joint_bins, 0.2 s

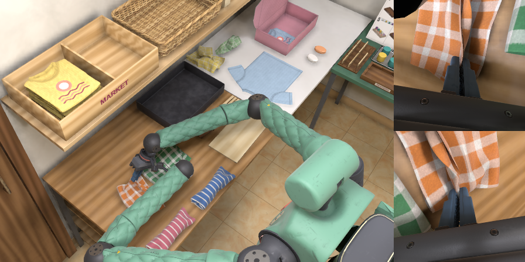R joints 70 23 -87 90 84 -52 -113, 798 147 837, 5 57 -82, 7 82 57, 4. L joints 70 35 -95 117 45 -113 73, 663 142 837, 30 52 -80, -5 -83 -56, 3. Torso joints 694. Base. Camera -25 700 2474, 39 -46 -80, -73 -68 4

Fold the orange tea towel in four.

128 129 128 129 126 130 130 43 133 127 120 127 130 131 134 42 129 128 128 128
